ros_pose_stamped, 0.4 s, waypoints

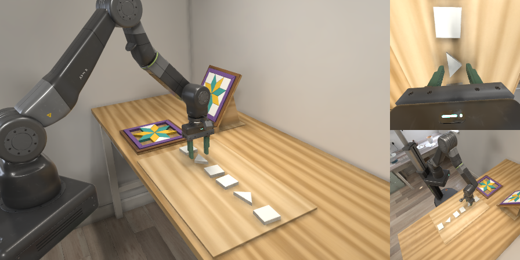R 531 -293 47, 0 0 -100, -80 60 0, 54. Base. Camera -387 -709 584, 83 39 -40, 41 -91 -4
pose: {position: {x: 0.5305, y: -0.2933, z: 0.0474}, orientation: {x: 0.447, y: -0.894, z: 0.000, w: 0.001}}
gripper: {position: 0.0538}
base: {forward: 0.0000, left: 0.0000, turn_left: 0.000}

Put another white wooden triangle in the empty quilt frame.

pose: {position: {x: 0.5314, y: -0.2912, z: 0.0329}, orientation: {x: 0.446, y: -0.895, z: 0.000, w: 0.001}}
base: {forward: -0.0001, left: 0.0000, turn_left: 0.000}
